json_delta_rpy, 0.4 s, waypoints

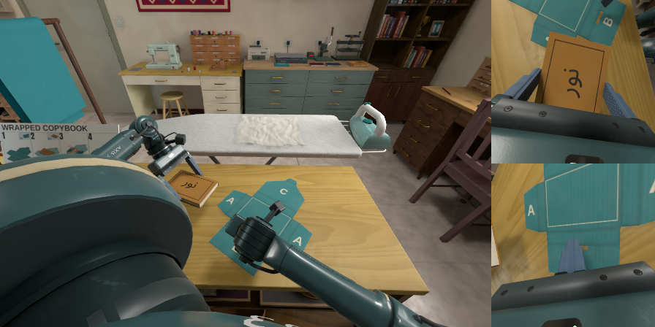R 320 274 44, 37 43 -82, 30 -89 -33, 0. L 289 503 96, 19 -53 -82, -94 -34 0, 105. Base. Head 44 38. Camera 91 60 538, 56 55 -62, 70 -72 0

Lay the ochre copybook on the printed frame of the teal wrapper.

{"right": {"position": {"x": -3.4, "y": -2.1, "z": -25.4}}, "left": {"position": {"x": -0.1, "y": -0.2, "z": 0.8}, "rotation": {"roll": 0.0, "pitch": 0.0, "yaw": 0.1}, "grip": 0.80}, "base": {"forward": 0.1, "left": -0.1, "turn_left": 0.0}}
